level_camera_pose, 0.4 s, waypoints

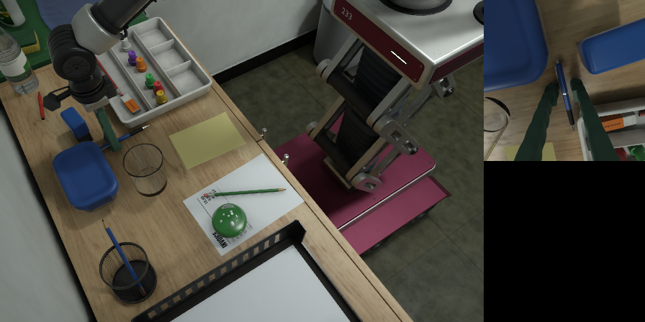R -293 781 568, 1 100 1, -55 0 84, 20. Camera 799, 0 84 55, 100 0 0
R427695392501600501445500584020

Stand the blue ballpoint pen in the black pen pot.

R427696392502600501445501584000
